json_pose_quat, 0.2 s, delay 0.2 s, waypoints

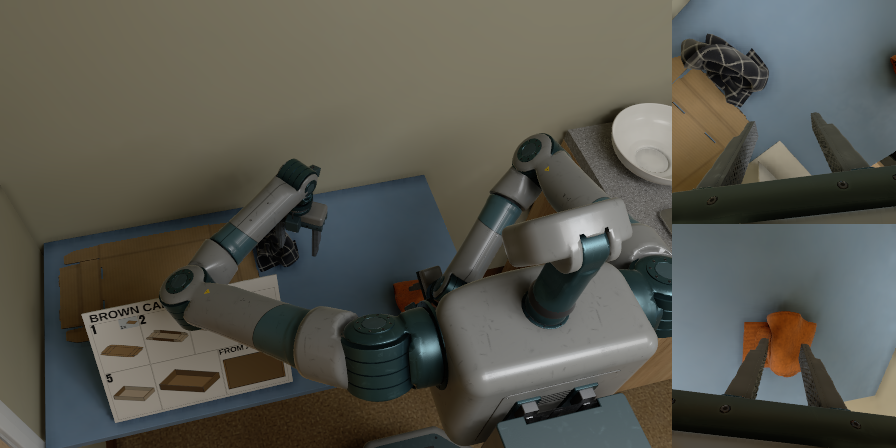R 423 -12 65, 45 4 -89, 89 9 45, 42. L 572 263 177, 0 0 -100, -50 -87 0, 74. Base. Camera -306 437 1550, 55 -17 -82, -24 -97 4
{"right": {"position": [0.423, -0.012, 0.065], "rotation": [0.157, 0.653, 0.720, 0.172], "gripper": 0.042}, "left": {"position": [0.572, 0.263, 0.177], "rotation": [0.001, 0.966, -0.258, -0.001], "gripper": 0.074}, "base": [0.000, 0.000, 0.000]}

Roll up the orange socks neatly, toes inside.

{"right": {"position": [0.420, -0.012, 0.073], "rotation": [0.139, 0.657, 0.725, 0.153]}, "left": {"position": [0.572, 0.263, 0.178]}}
